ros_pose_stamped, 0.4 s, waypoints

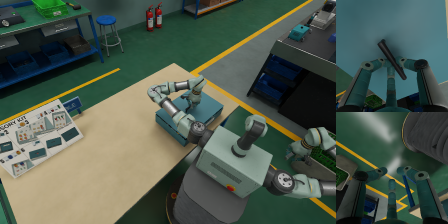R 330 -280 150, 0 0 -100, 1 100 0, 27, tips 0 -21 146, 19 11 147, -19 11 147. L 313 387 144, 3 6 -100, 16 98 6, 6, tips 0 17 146, 5 -6 142, -5 -6 142. Base. Camera -486 74 1062, 54 35 -77, 59 -80 5
right_pose: {position: {x: 0.3298, y: -0.2805, z: 0.1496}, orientation: {x: 0.005, y: 1.000, z: -0.001, w: 0.002}}
right_gripper: {position: 0.0267}
right_thumb: {thumb_x: 0.0000, thumb_y: -0.0209, thumb_z: 0.1465}
right_index: {index_x: 0.0185, index_y: 0.0105, index_z: 0.1466}
right_middle: {middle_x: -0.0189, middle_y: 0.0110, middle_z: 0.1469}
left_pose: {position: {x: 0.3134, y: 0.3870, z: 0.1435}, orientation: {x: 0.083, y: 0.996, z: 0.030, w: 0.011}}
left_gripper: {position: 0.0057}
left_thumb: {thumb_x: 0.0000, thumb_y: 0.0167, thumb_z: 0.1456}
left_index: {index_x: 0.0054, index_y: -0.0058, index_z: 0.1419}
left_middle: {middle_x: -0.0051, middle_y: -0.0059, middle_z: 0.1418}
base: {forward: 0.0000, left: 0.0000, turn_left: 0.000}

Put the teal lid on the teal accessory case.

right_pose: {position: {x: 0.3298, y: -0.2807, z: 0.1495}, orientation: {x: 0.005, y: 1.000, z: -0.001, w: 0.002}}
right_thumb: {thumb_x: 0.0000, thumb_y: -0.0207, thumb_z: 0.1465}
right_index: {index_x: 0.0187, index_y: 0.0105, index_z: 0.1466}
right_middle: {middle_x: -0.0188, middle_y: 0.0110, middle_z: 0.1469}
left_pose: {position: {x: 0.3136, y: 0.3843, z: 0.1422}, orientation: {x: 0.083, y: 0.996, z: 0.030, w: 0.011}}
left_gripper: {position: 0.0131}
left_thumb: {thumb_x: 0.0000, thumb_y: -0.0085, thumb_z: 0.1305}
left_index: {index_x: -0.0153, index_y: 0.0091, index_z: 0.1234}
left_middle: {middle_x: 0.0155, middle_y: 0.0091, middle_z: 0.1231}
base: {forward: 0.0002, left: -0.0001, turn_left: 0.000}
